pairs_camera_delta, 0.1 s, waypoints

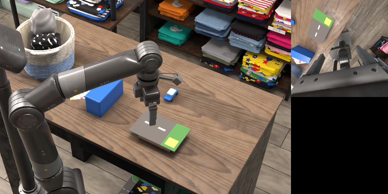R 7 41 1570, -1 71 70, 27 68 -69, 102. Camera 1430, 1 -72 -70

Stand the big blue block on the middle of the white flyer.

position x=-9 y=-37 z=+49 rotation rx=+0.0 ry=-4.6 rz=-4.5
